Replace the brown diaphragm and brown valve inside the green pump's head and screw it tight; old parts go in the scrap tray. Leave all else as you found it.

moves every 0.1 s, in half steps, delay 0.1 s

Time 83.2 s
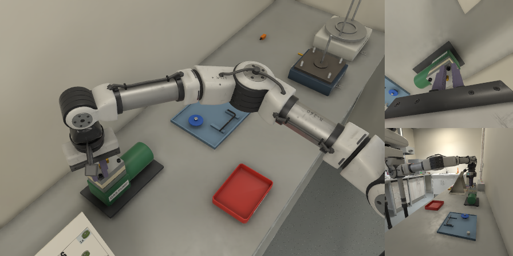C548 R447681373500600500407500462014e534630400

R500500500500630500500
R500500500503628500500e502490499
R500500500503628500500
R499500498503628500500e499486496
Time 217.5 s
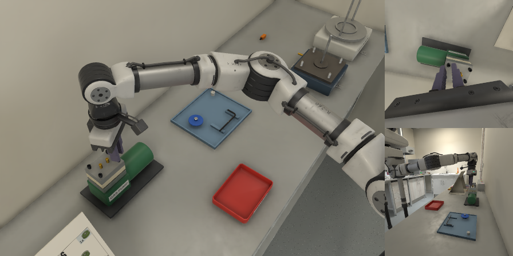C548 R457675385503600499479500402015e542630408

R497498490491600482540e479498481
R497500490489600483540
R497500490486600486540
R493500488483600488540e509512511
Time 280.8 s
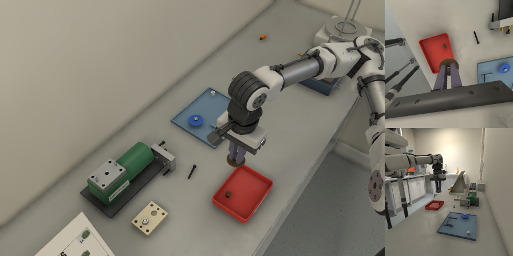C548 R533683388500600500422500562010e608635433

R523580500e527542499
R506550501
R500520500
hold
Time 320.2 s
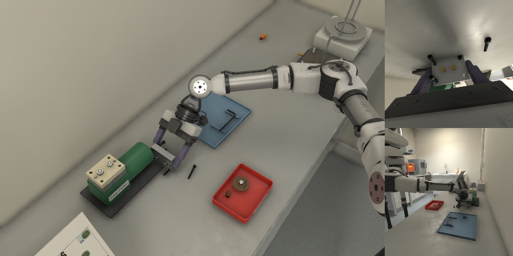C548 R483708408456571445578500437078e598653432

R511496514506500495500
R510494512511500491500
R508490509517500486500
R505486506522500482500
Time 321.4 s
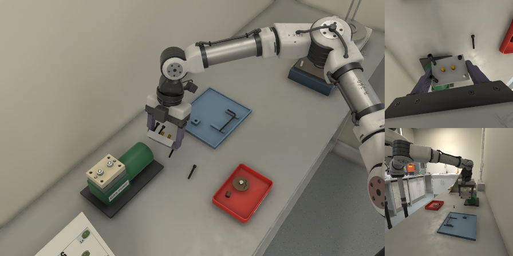C548 R483688409489597479589500454078e580620427

R463434476537448488500e426474462
R459454474537448491500e428490465
R455466472539448494500e436494464
R452476466540448499500e442504469
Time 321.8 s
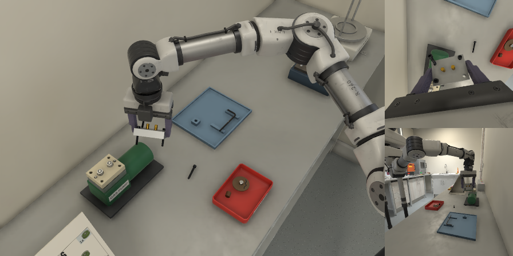C548 R475675404500600503599500490078e565612420

R451484465539448504500e450506473
R448492464538448506500
R448494464537448508500e463502476
R447496463537448514500e472510484
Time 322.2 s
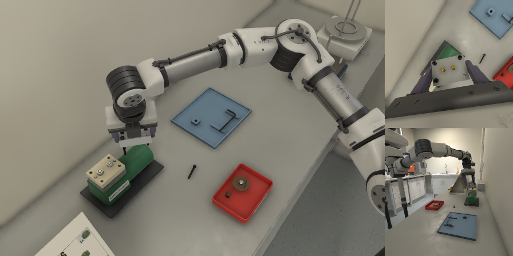C548 R465673397492595529597500526078e555613414

R449496462535450518500e481508489
R449496462533450519500e488494489
R449496462532448521500e495488491
R449498462530448525500e500510503
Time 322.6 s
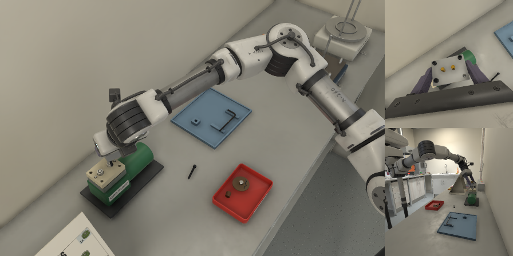C548 R454672390468583545581500558078e550614411

R453498464526452526500e503530513
R471508477515470516500
R490514490506488508500
R499512498
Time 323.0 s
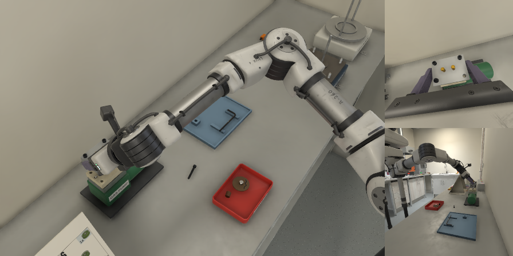C548 R447673384445571545563499578078e550617412

hold
hold
hold
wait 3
R503504497
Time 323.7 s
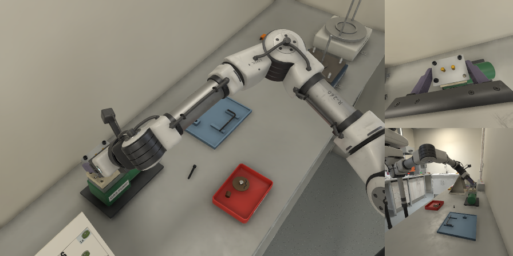C548 R447674384445570545563500578078e550618412

R506510495
R505512496
R502508499
R499506498
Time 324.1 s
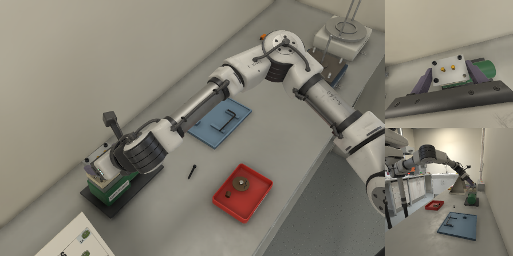C548 R447676383445570545563500578078e550619412

R500506497
R502506499
R501504502
R500504500
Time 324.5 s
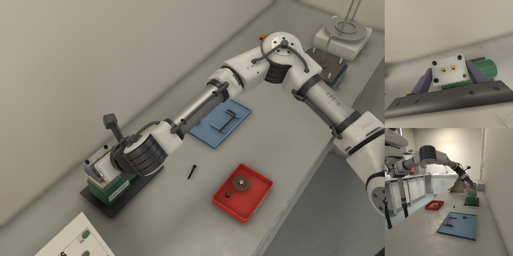C548 R447678383445570545563500578078e549620412

R500504500
hold
hold
hold
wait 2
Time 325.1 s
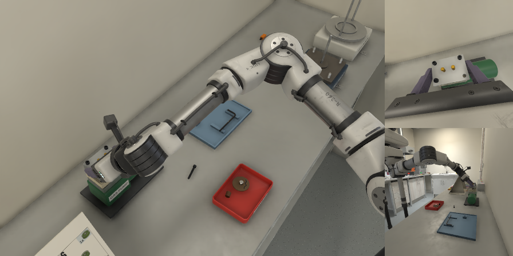C548 R447678383445570545563500578078e549621412

R500504500
R500510500
R500514500
R500512500
R500510500
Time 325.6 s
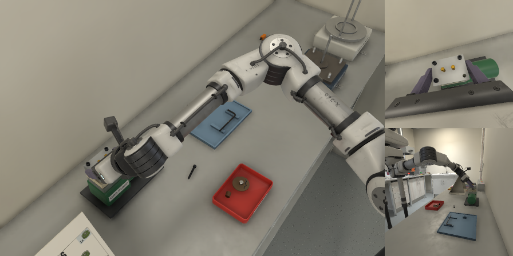C548 R447680383445570544563500578078e549622412

R500506500
R500506500
R500506500
R498508501e497494497
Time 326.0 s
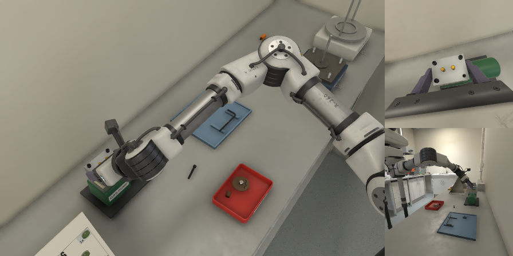C548 R447682383445570544562500578078e549623413

R500510500500500500500e497496497
R500512500
R500512500
R500514500
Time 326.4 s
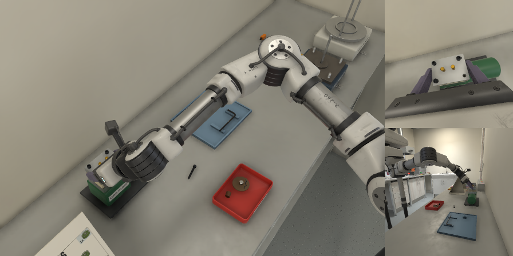C548 R447683383445570545562499578077e548622412

R500516500
hold
R498516501
R498512501
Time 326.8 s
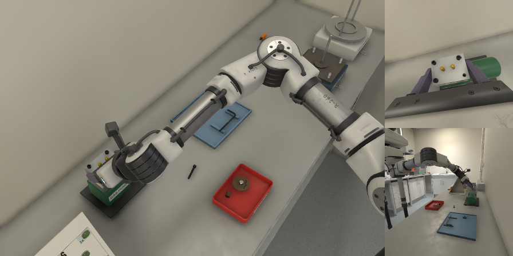C548 R447684383445570545562499578078e548623412

hold
hold
hold
hold
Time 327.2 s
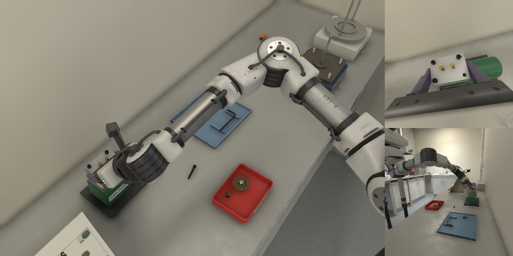C548 R447684383444570545562500578078e548623412

hold
R500510500
R500514500
R500514500
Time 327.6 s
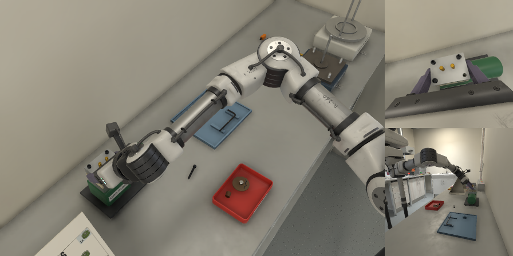C548 R447685383444570545562500578078e548623413

R498512501
hold
hold
hold
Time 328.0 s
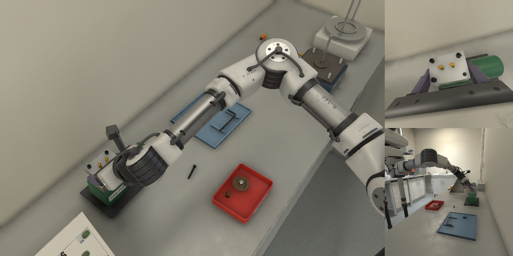C548 R447686383445570545562499578078e548624412

hold
hold
hold
hold
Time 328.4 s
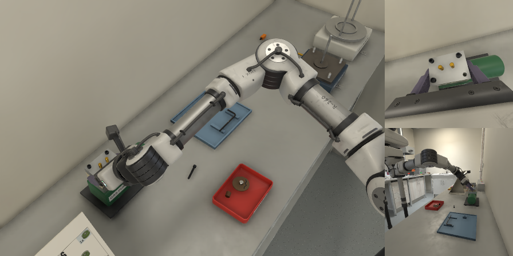C548 R447687383445570545562499578078e548624412

R498504501500500500521
R500508500
R500506500
hold
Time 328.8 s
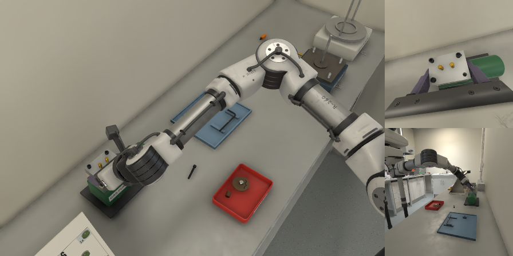C548 R447687383445571544562499578084e548625412

R500496500
R500496500
hold
R500498500
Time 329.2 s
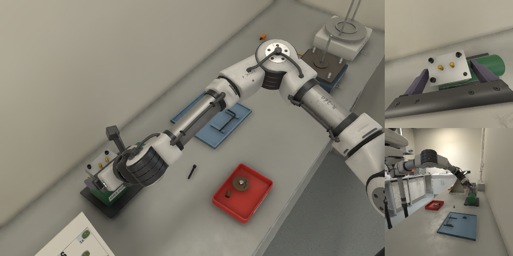C548 R447687383445571544562500578099e548625413

R500496500
R500490500
R500470500499500498500
R500446500496500495500e510468500
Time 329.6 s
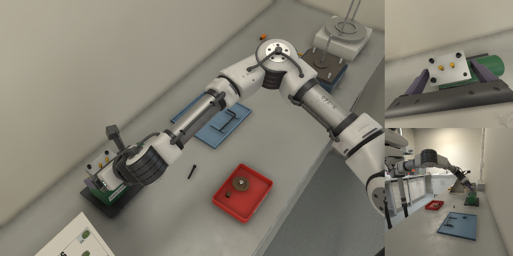C548 R447686383445571544562499578099e548625413

R503434500489500486500e510460497
R505438496482500478500e506468495
R503462495485500481500e502484496
R500486497
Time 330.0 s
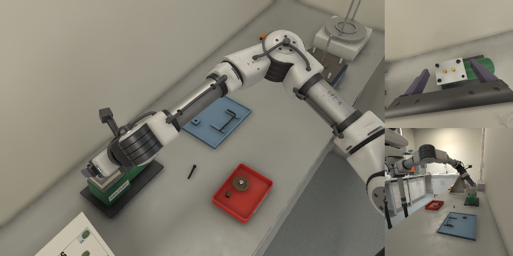C548 R448675383451578539562500578099e550618412

hold
hold
R500500500
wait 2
R500502500503476482460
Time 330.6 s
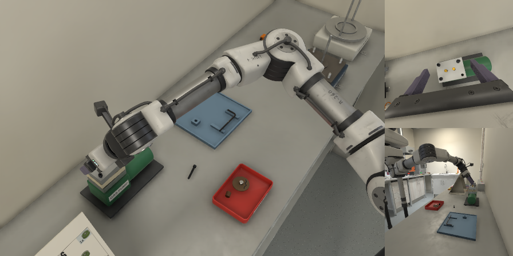C548 R448673382454581537562499578099e549618412

R500502500508450463460
R500502500511436453460
R500504500509434454500e484498487
R500504500506432457460
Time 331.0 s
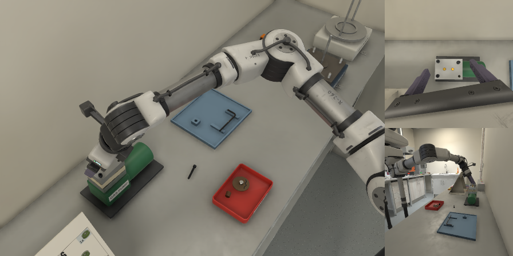C548 R448673382462588530537485592089e548618411

R500502500503430459460
R502502499500428462460
R502502499497428464460e476512483
R500502497494426467500
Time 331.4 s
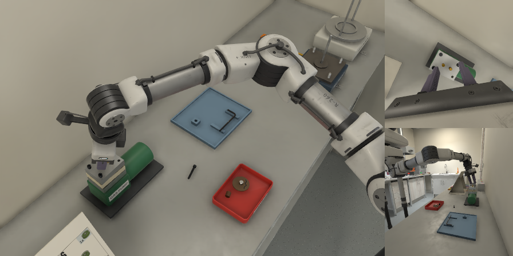C548 R448674383477596518485479597039e544620408

R500500500491426469500
R500500500487424472500
R500500500486428476500e470514473
R502500499490454485500
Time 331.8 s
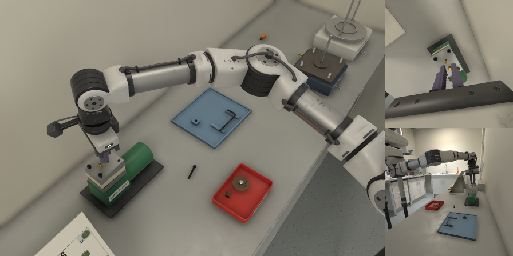C548 R448674382493600504436493577014e539624404

R502500499
R500500500500496500500
hold
hold
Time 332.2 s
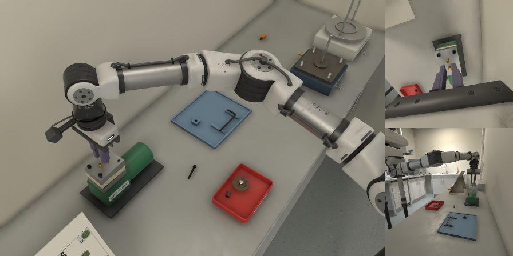C548 R448674382500600499422500562014e536624402

hold
R502512499502502499500
R502524499
R500528500
R498524501
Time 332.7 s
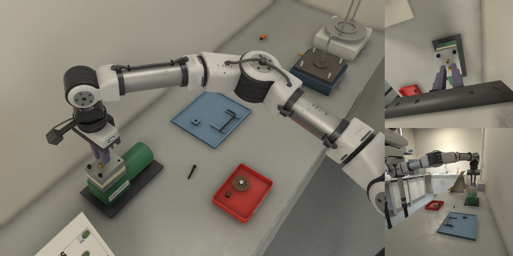C548 R448676382500600500422500562014e536625402

R500518500
R500516500
R500516500
R500516500
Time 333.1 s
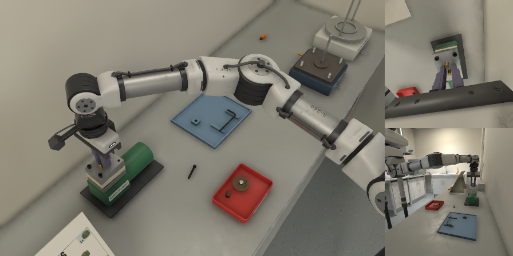C548 R448680382500600500422500562014e536628402

R502518499
R500524500
R500528500500500497500
R500530500
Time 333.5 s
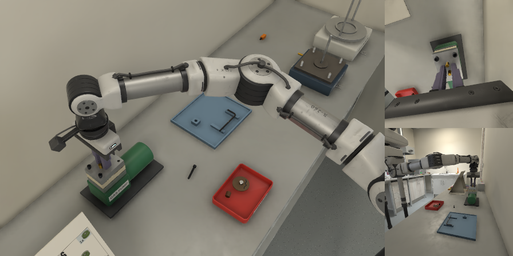C548 R448681382499600501422499562014e536628402

hold
R502530499
hold
R500530500
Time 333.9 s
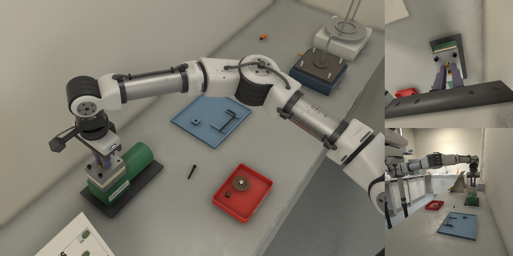C548 R448681382499600502422498562014e536628402

hold
hold
R500534500
R502538499
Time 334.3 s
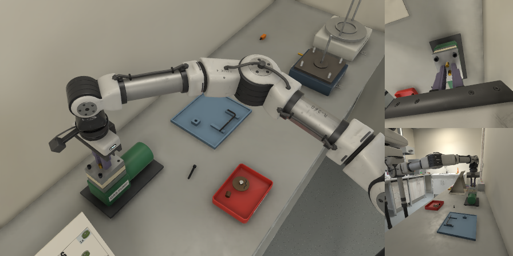C548 R448681382499600502422498563014e536628402

R500542500
R500544500
hold
hold
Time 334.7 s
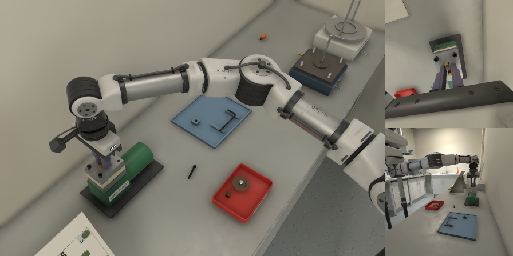C548 R448681382499600503422497563014e536628402

R500544500495500497500
hold
hold
R496506501499500498500
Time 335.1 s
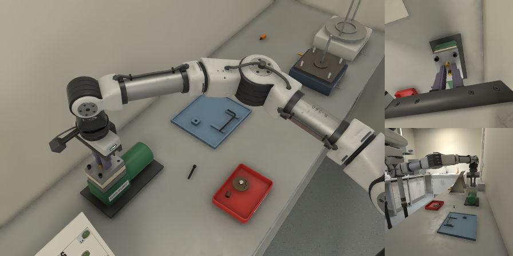C548 R448681382499600503422497563014e536628402

hold
hold
hold
hold
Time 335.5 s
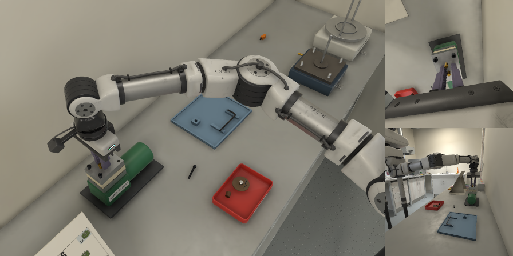C548 R448681382499600503422498563014e536628402

R500492500
R500478500
R500466500
R502466499
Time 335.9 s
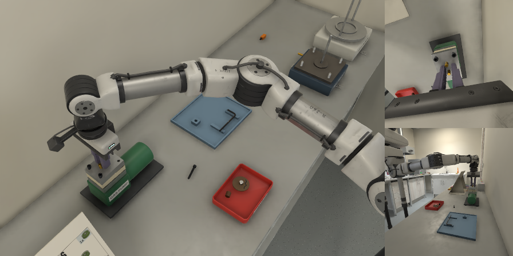C548 R448679382500600502422498563014e536627402

R500466500
R500464500
R500474500
hold
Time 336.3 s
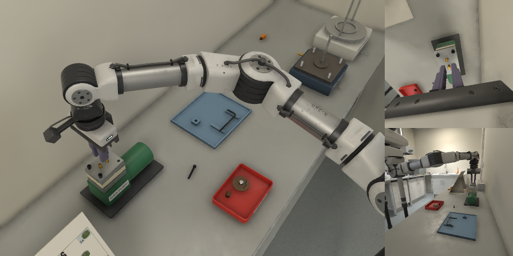C548 R448672382499600502422498563014e536624401

hold
hold
hold
hold
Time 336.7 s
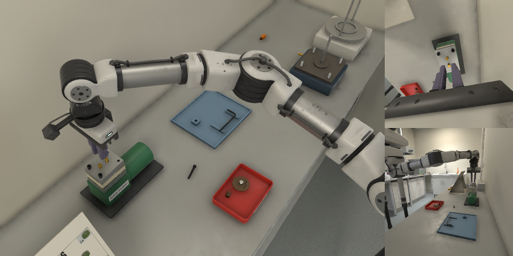C548 R448670382499600502422498563014e536624401

hold
hold
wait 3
R501496504498542501505e504490502
R500494510496586501500
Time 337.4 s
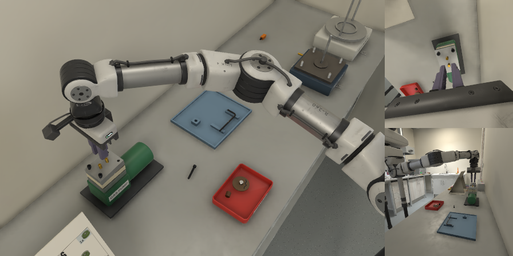C548 R448671382499600502423498564014e536624401

R502498519497610500500e504490502
R502510522500612500500e507496505
R503514526500614500500e510498510
R503516526500614500500e510502510
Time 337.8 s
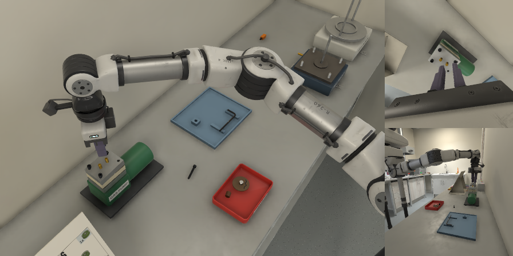C548 R448671386500600501487499599019e537622401

R503516526500614500500e506502508
R503516523501606502500e508500509
R503510516501570502500
R502504506500528500500
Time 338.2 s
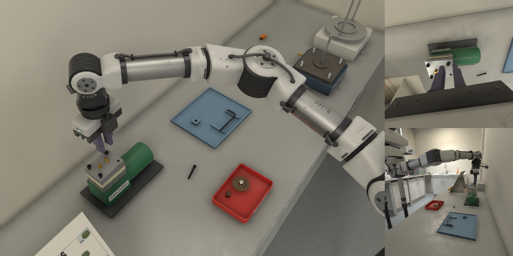C548 R449674391499600500558500581019e538622403

hold
R499500498
hold
hold
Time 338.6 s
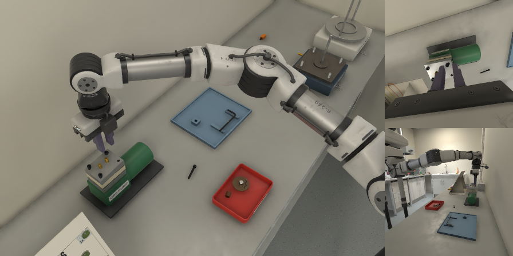C548 R449674391500600500562500578019e538622403

hold
R498516494
R495528491
R497532493
R497522497
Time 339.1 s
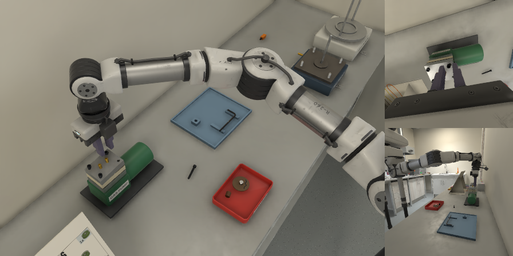C548 R448678390500600500562500578019e538624403

R500512500
hold
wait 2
R500500500500500500481
hold
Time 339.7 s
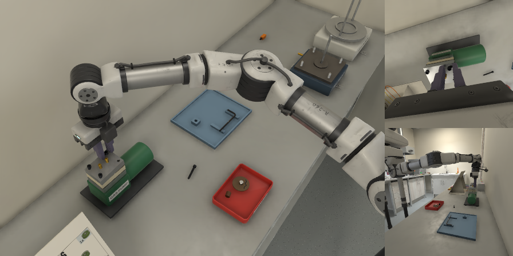C548 R448680390500600500562500578019e538626403

hold
hold
hold
hold
hold
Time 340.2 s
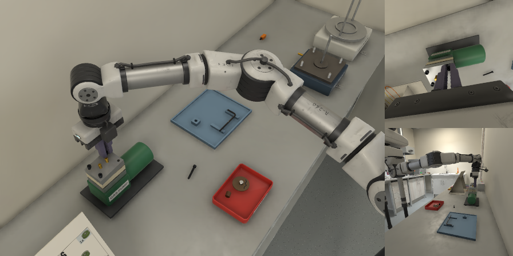C548 R448680390500600500562500578009e538626403

hold
hold
R502498499
R501496502
hold
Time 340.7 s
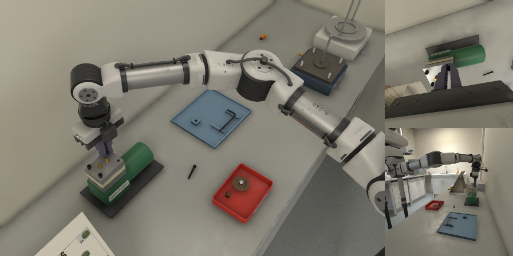C548 R448680390500600500562500578009e538625403

R503494503
R503494503
R502496506
hold
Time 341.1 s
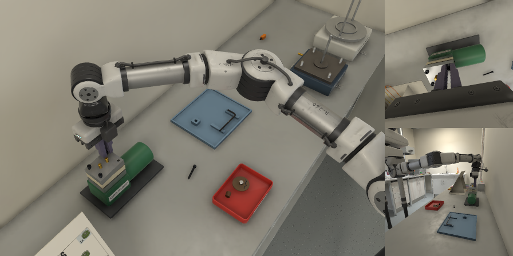C548 R448680390499600500562500578009e538625404

hold
R504496505
hold
hold
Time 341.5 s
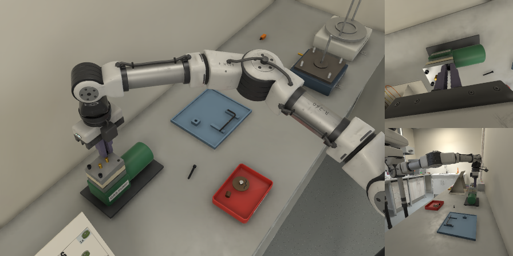C548 R448680390499600499562501578009e538626404

R502496506
R502496506502500499500
hold
hold
hold
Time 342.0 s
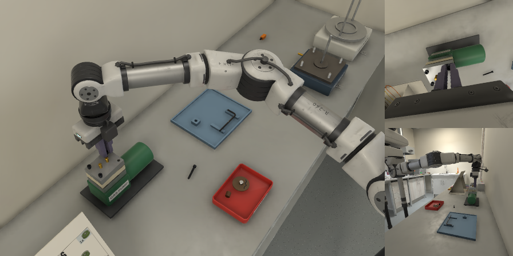C548 R448680390500600499562501578009e538626404

hold
hold
hold
hold
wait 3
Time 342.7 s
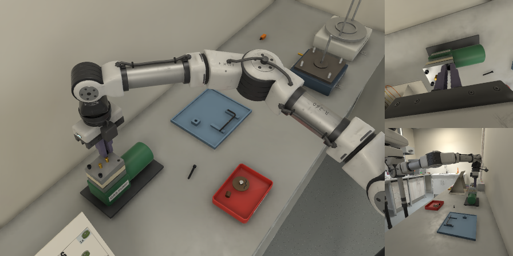C548 R448680390500600499562501578009e538626404

hold
hold
hold
hold
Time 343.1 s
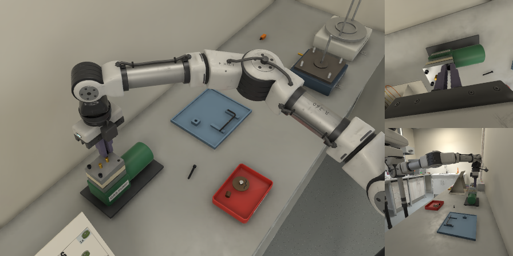C548 R449680390500600499562501578009e538626404

hold
hold
hold
hold
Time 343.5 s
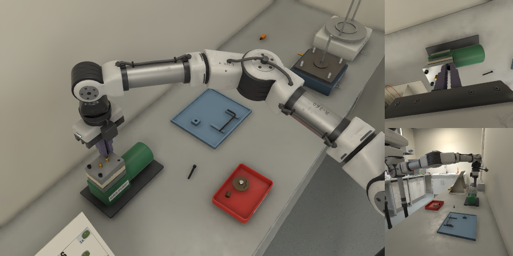C548 R449679391500600500562501578008e538625404

hold
hold
hold
hold
hold
